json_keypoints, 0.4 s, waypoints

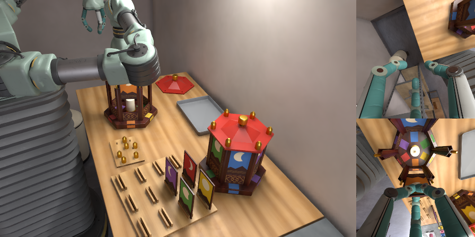R 414 -161 230, 0 -4 -100, 53 -85 3, 0, tips 0 -7 146, 6 2 145, -9 6 147. L 451 221 283, 0 0 -100, 0 -100 0, 43, tips 0 30 147, 25 -15 147, -25 -15 147. Base. Camera 60 -1008 713, 46 66 -60, 83 -55 4
{"right": {"points": [414.1, -156.6, 349.8, 409.2, -152.6, 229.5, 419.8, -169.5, 230.2], "thumb": [0.0, -6.7, 145.7], "index": [5.6, 2.1, 145.4], "middle": [-8.8, 5.8, 146.7]}, "left": {"points": [450.8, 221.4, 402.9, 450.7, 189.7, 282.8, 450.6, 253.1, 282.9], "thumb": [0.0, 30.2, 146.8], "index": [25.5, -14.7, 146.9], "middle": [-25.5, -14.7, 146.9]}, "base": [0.0, 0.0, 0.000]}

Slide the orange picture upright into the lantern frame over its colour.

{"right": {"points": [413.2, -156.9, 291.2, 403.0, -144.3, 170.6, 424.3, -178.2, 171.9], "thumb": [0.0, 12.4, 133.5], "index": [-18.4, -10.8, 126.1], "middle": [18.1, -9.9, 126.2]}, "left": {"points": [450.7, 221.2, 402.9, 450.7, 189.5, 282.8, 450.6, 253.1, 282.9], "index": [25.7, -15.0, 147.0], "middle": [-25.8, -14.9, 147.0]}, "base": [0.0, -0.1, 0.000]}
